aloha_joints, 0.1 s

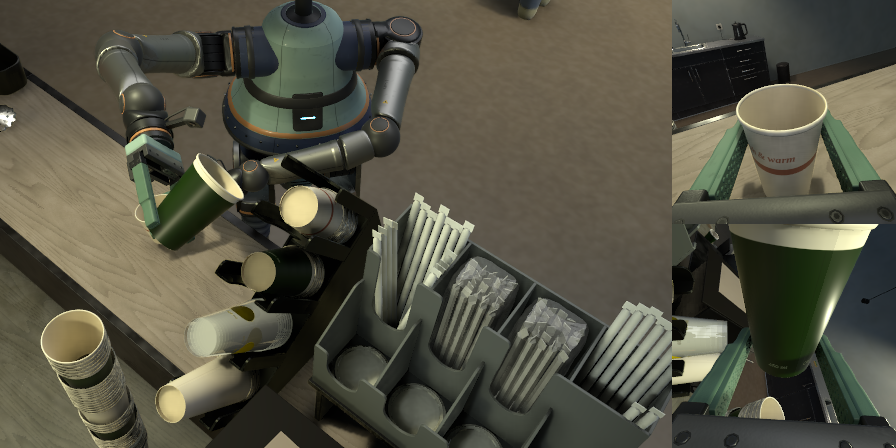R joints 132 35 -117 54 -79 28 -37, 729 -296 1490, 98 14 -14, 19 -57 80, 63. L joints 83 -17 -98 68 -4 -13 -89, 429 -369 1148, 29 -95 -14, -96 -29 -1, 62. Torso joints 432. Camera 1353 -217 2258, -61 16 -78, 18 98 6
[1.450, -0.298, -1.717, 1.191, -0.070, -0.226, -1.549, 0.78, 2.305, 0.602, -2.048, 0.947, -1.387, 0.483, -0.647, 0.78, 0.432]

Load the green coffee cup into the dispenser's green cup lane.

[1.450, -0.297, -1.717, 1.191, -0.070, -0.226, -1.549, 0.77, 2.261, 0.532, -2.000, 0.831, -1.420, 0.455, -0.997, 0.78, 0.432]
